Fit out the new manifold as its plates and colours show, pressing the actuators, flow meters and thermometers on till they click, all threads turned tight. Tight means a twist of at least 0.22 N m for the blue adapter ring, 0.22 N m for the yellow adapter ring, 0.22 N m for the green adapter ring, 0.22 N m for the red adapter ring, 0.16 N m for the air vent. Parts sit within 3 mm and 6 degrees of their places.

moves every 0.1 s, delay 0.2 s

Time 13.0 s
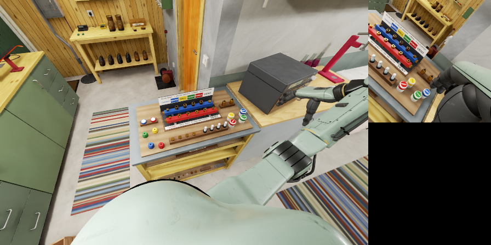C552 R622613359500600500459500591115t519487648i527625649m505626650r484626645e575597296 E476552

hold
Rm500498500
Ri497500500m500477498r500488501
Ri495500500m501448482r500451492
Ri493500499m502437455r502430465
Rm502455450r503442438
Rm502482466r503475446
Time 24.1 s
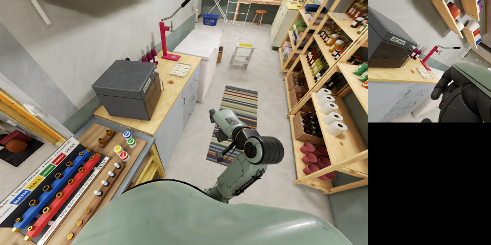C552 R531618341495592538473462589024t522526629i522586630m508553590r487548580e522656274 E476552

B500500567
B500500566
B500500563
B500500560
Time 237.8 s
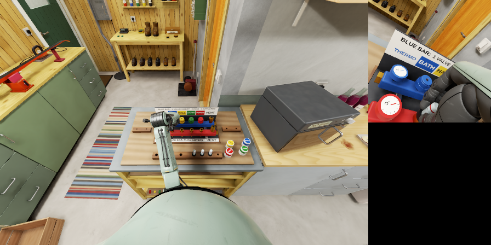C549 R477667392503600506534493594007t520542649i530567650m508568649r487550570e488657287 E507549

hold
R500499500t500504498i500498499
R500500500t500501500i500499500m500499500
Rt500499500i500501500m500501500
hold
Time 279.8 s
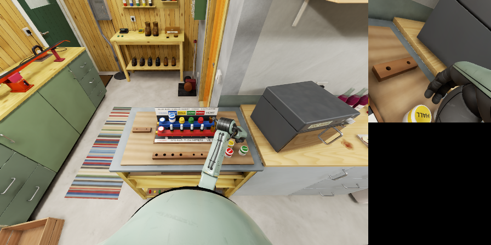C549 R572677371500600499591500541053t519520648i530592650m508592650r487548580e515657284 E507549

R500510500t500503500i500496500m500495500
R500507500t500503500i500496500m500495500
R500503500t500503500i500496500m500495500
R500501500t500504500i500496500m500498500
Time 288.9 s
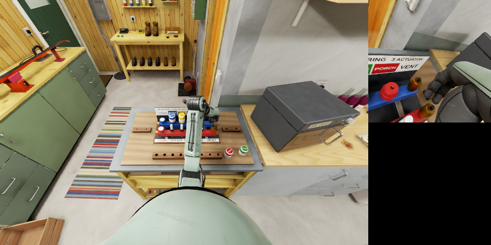C549 R539655388501600499579499561056t519518648i531594650m508594650r487548579e506651299 E507549

R545517477500499500500
R545518477
R545518476500499500500
R545518476
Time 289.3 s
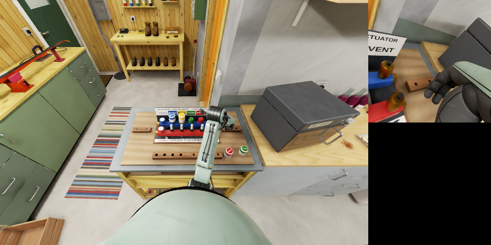C549 R559662378501600499578500562056t519518648i531594650m508594650r487548579e514655290 E507549

R544518476
R544518477500499500500
R540516479
R535514481
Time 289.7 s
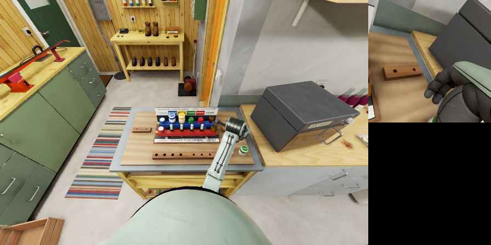C549 R578670367500600499577501564056t519518648i531594650m508594650r487548579e520657282 E507549

R526511486501500499500
R518507491501499499500
R509503495
hold
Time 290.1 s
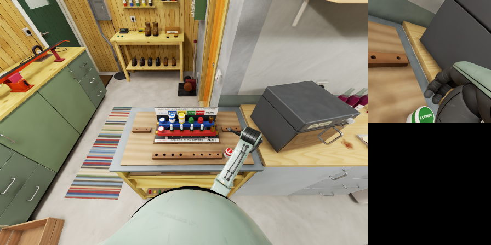C549 R591675361500600500576500565056t519518648i531594650m508594650r487548579e523657278 E507549

hold
hold
hold
R500505500t500502500i500498500m500498500
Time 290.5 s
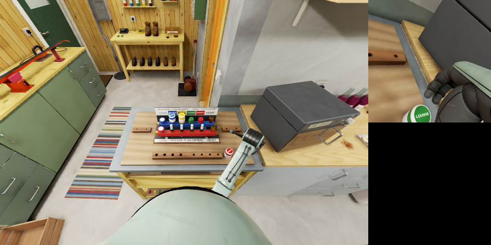C549 R591675360500600500576500565056t519518648i531594650m508594650r487548579e523657278 E507549

R499510500t500505500i500495500m500495500
R499513500i500495500m500495500
R500513500t500504500i500495500m500495500
R500511500t500504500i500495500m500495500
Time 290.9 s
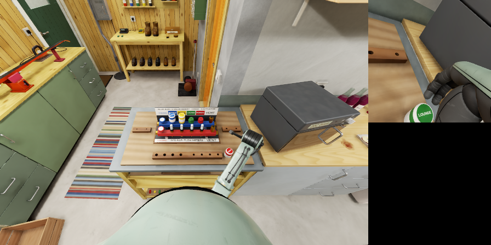C549 R591679360500600500576500565048t519522649i531589650m508589650r487548579e522658277 E507549

R500507500i500495500m500495500
R500503500t500504500i500494500m500495500
Rt500504500i500494500m500495500
Rt500501500i500499500m500499500
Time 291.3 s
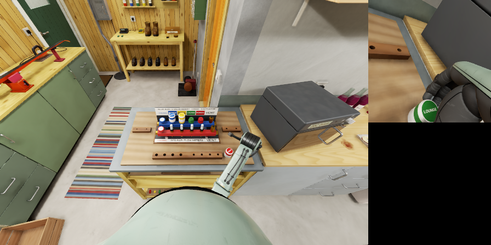C549 R591682360500600500576500565039t520525649i531583650m508584650r487548579e521659276 E507549

Rt501510498i499496498m500496498r500500499
Rt501520496i498492498m500492497r500500496
R500499500t502526494i498488497m500489496
R500494500r500500496
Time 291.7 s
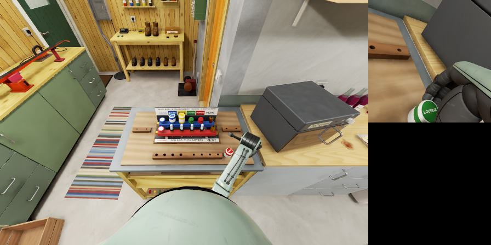C549 R591682360500600500576500565036t520527648i531582650m508582650r487548578e521659276 E507549

R499488501t502525494i499486497m499487496r500500497
R492481505t502525493r500500497
R483475510r500501497
R472473517
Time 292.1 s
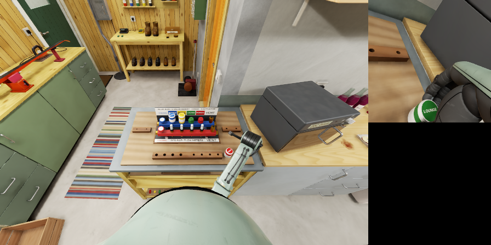C549 R590678361500600500576500565035t520527649i531582650m508582650r487548573e522658277 E507549

R464472523r500501497
R460472525
R460472526t501525493r500501497
R460472526
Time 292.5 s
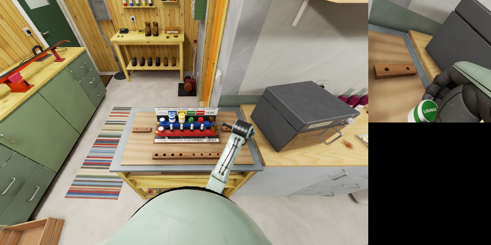C549 R575665370501600500576499565035t520528649i531582650m508582650r487550570e520656285 E507549

R460472526
R459472526r500501499
R459474526
R457480527
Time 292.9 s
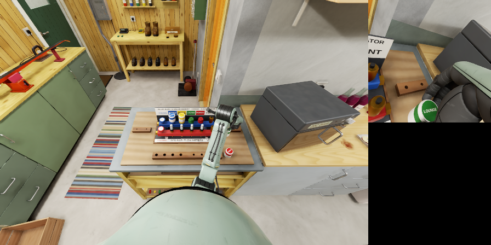C549 R558653382501600500576499565035t520528648i531582650m508582650r487551567e515651296 E507549

R455487528
R454492529
R454496530
R454503529
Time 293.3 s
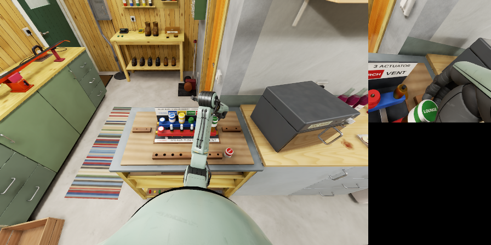C549 R538647394500600500576500565035t520528648i531582650m508582650r487551567e508646307 E507549

R455510528
R460514525
R465513522
R474511516
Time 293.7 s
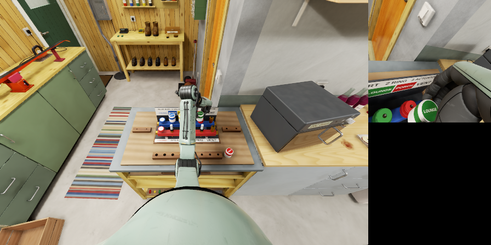C549 R519650407501600500576500565035t520528648i531582650m508582650r487551567e498642313 E507549

R483508511
R492504505
hold
hold
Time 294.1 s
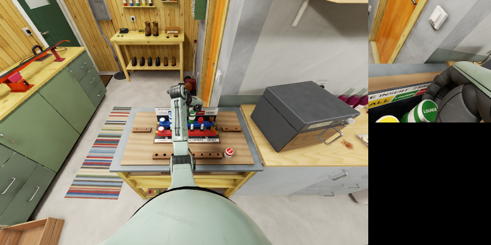C549 R510654412501600500576500565035t520528648i531582650m508582650r487551567e494640315 E507549

hold
R500502500
R500505500
R500508500
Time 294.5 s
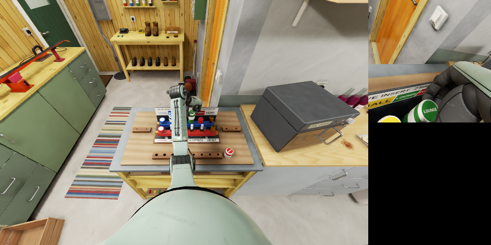C549 R510654412500600500576500565035t520528648i531582650m508582650r487551567e494640314 E507549

R501508500
R501508500
R500507500
hold
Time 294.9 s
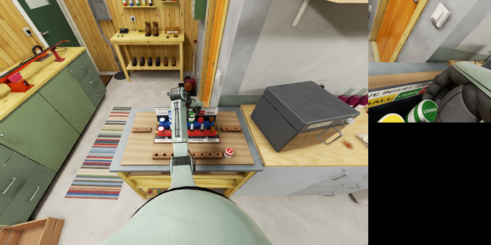C549 R511658412500600500576500565035t520528648i531582650m508582650r487551567e495641313 E507549

hold
R500500500
hold
Rt502530491i497484495m500485494
R500501500500501500500t503541486i497478493m500480492r500500501
R500502499500503500500t503542484i497477492m499479491
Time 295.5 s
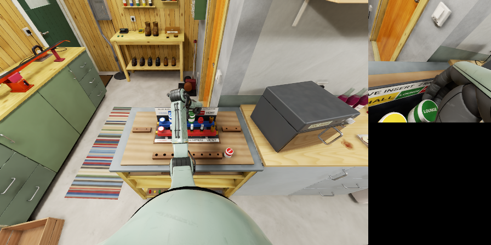C549 R510659412500600500576500565035t520528648i531582650m508582650r487551567e495642313 E507549

R500503500500503500500t504544483i497476492m499478491
R500505500499503500500
R500508500499503500500
R500513500498503500500
